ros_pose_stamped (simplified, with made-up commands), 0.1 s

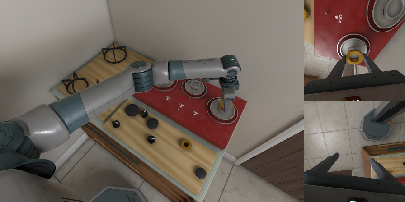R 361 -357 296, -1 0 -100, 0 100 0, 128. L 829 48 135, 22 -21 -95, 71 71 0, 66. Base. Camera 256 -64 827, 36 43 -83, 77 -64 0
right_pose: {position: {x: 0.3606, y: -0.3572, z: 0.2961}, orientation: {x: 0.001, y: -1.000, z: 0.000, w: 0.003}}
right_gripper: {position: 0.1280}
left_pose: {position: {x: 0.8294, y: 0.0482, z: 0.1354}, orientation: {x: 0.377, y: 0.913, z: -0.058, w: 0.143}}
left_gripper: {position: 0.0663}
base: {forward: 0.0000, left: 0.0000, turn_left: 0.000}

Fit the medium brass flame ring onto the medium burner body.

right_pose: {position: {x: 0.3605, y: -0.3571, z: 0.2962}, orientation: {x: 0.001, y: -1.000, z: 0.000, w: 0.003}}
left_pose: {position: {x: 0.8286, y: 0.0475, z: 0.1242}, orientation: {x: 0.378, y: 0.914, z: -0.057, w: 0.138}}
left_gripper: {position: 0.0541}
